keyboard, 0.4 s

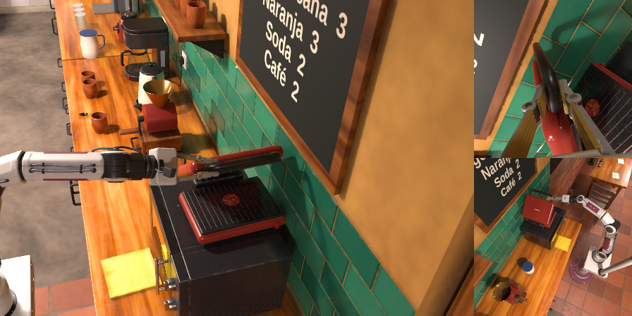R -14 860 1096, 87 27 40, 7 75 -66, 22. Camera 1395, 4 60 80, 100 -7 0

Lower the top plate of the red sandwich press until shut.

> d15 f59 s36 i11 e5 j9 x9
